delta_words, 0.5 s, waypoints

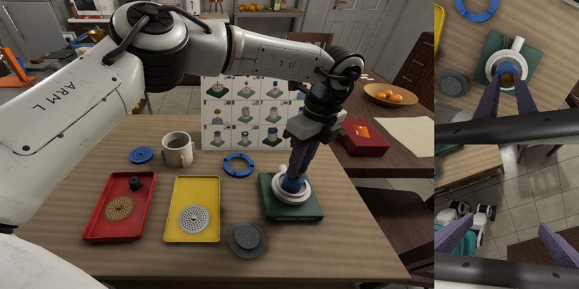R 391 106 -24, 0 100 0, 89 0 -45, 128. L 204 384 345, 0 100 0, 86 0 51, 26. Base. Head 27 41. Camera 509, 0 65 76, 100 0 0

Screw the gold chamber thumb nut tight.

R right 0 L down 2 cw 68 close 26 B500500500
